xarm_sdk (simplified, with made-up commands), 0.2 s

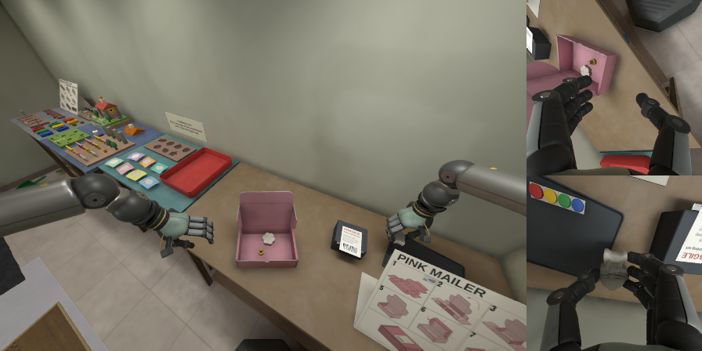R 492 -522 123, 0 0 -100, 24 97 0, 38, tips 0 -29 145, 23 26 146, 0 27 147, -23 18 147. L 432 208 196, 9 -49 -87, -18 85 -50, 65, tips 0 42 145, 23 -40 146, 0 -40 146, -23 -41 146. Base. Head 0 41. Camera 138 -1 740, 75 0 -66, 0 -100 0
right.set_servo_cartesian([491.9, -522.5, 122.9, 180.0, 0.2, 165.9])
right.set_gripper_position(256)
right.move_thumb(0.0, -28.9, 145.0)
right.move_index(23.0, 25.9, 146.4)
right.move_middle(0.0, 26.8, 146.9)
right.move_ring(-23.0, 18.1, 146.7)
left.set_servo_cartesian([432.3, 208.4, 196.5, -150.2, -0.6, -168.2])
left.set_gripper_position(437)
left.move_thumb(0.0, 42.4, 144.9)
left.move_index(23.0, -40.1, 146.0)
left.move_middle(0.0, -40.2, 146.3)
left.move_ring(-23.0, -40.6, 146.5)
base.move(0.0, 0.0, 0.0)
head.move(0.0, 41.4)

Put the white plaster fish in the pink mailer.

right.set_servo_cartesian([503.1, -461.8, 132.9, 180.0, 0.2, 170.9])
right.set_gripper_position(155)
right.move_thumb(0.0, -18.2, 142.1)
right.move_index(23.0, 21.0, 145.4)
right.move_middle(0.0, 19.8, 144.9)
right.move_ring(-23.0, 12.3, 144.6)
left.set_servo_cartesian([432.2, 208.4, 196.7, -150.2, -0.6, -168.1])
left.set_gripper_position(439)
left.move_thumb(0.0, 42.1, 144.8)
left.move_index(23.0, -40.4, 146.0)
left.move_middle(0.0, -40.6, 146.3)
base.move(0.1, 0.2, 0.0)
head.move(0.0, 41.5)
